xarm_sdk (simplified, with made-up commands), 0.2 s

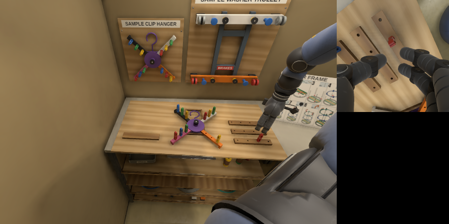R 341 -755 956, 0 2 -100, -32 95 2, 20, tips 0 -22 176, 15 21 178, -15 20 178. Base. Head -32 41. Camera 136 -66 1546, 63 -39 -67, -53 -85 -1
arm.set_servo_cartesian([341.1, -755.3, 955.7, 178.8, 0.3, -161.1])
arm.set_gripper_position(112)
arm.move_thumb(0.0, -22.0, 176.2)
arm.move_index(15.2, 20.6, 178.0)
arm.move_middle(-15.2, 20.5, 178.2)
base.move(0.0, 0.0, 0.0)
head.move(-32.2, 41.3)

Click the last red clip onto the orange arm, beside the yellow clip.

arm.set_servo_cartesian([332.7, -761.0, 943.8, 179.4, 0.1, -162.1])
arm.set_gripper_position(113)
arm.move_thumb(0.0, -22.3, 176.3)
arm.move_index(15.2, 21.3, 178.1)
arm.move_middle(-15.2, 20.8, 178.4)
head.move(-32.3, 41.3)
